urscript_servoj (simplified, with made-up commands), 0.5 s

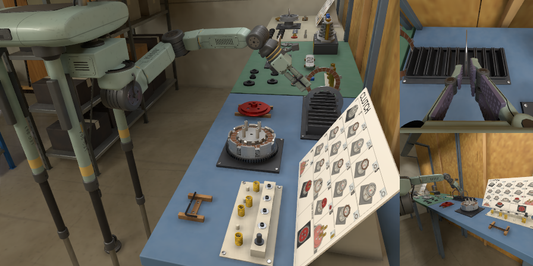R joints -81 104 84 96 90 52 -21, 840 274 151, 71 0 -71, 1 -100 0, 13. Torso joints 619. Base. Camera 834 -919 605, -29 82 -49, 95 29 -8
servoj([-1.4211, 1.8193, 1.4654, 1.6742, 1.5626, 0.8989, -0.3641])
rq_move(227)
set_torso([0.619])
set_base([0.000, 0.000, 0.0000])

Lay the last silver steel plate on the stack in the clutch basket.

servoj([-1.3561, 1.7875, 1.5115, 1.6115, 1.6011, 0.8689, -0.3620])
set_base([0.000, 0.000, -0.0001])
